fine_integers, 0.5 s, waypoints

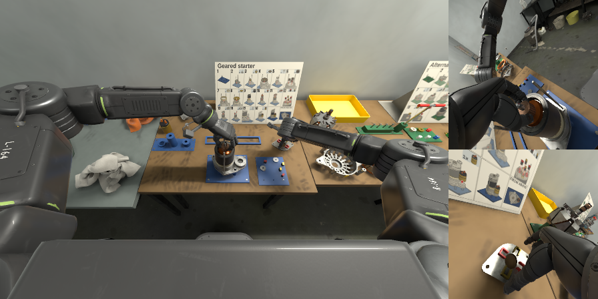R 567 -301 33, 0 0 -100, 67 -74 0, 54, tips 12 -6 105, 13 85 105, 6 36 62, -8 34 55, -18 33 50. L 434 -3 179, 1 -1 -100, 17 98 -1, 19, tips 12 -23 104, 19 -55 105, 5 -55 105, -8 -36 47, -18 -35 43. Base. Head 0 56. Camera 125 0 622, 56 0 -83, 0 -100 0
56654,-30106,3336,29267,11353,9,5394,1226,-620,10451,1256,8463,10501,567,3605,6172,-806,3369,5524,-1780,3290,5021,43354,-331,17936,2711,31228,-221,1934,1165,-2312,10395,1886,-5491,10487,492,-5519,10475,-843,-3617,4682,-1813,-3486,4312,0,0,0,4,9784

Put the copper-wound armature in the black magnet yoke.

56689,-30116,3302,29267,11352,-4,5391,1228,-630,10480,1258,8480,10496,565,3605,6182,-810,3362,5524,-1735,3304,4960,43394,7,17659,2717,31246,-208,436,1472,-5452,8987,1688,-3684,9792,485,-4038,9729,-860,-3554,4720,-1782,-3486,4319,14,5,1,12,9760
